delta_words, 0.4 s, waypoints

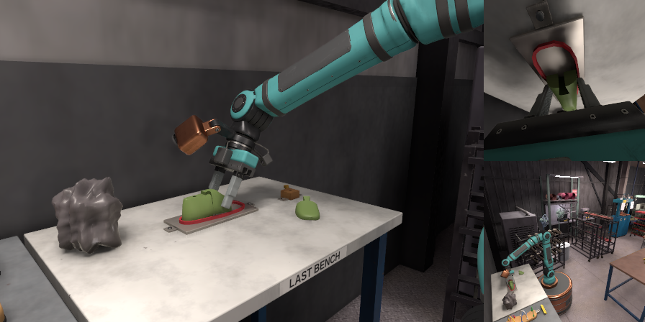R -54 251 763, -35 88 -32, 67 0 -74, 48. Camera 287, 0 20 98, 100 1 0

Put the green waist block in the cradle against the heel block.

R down 6 close 10
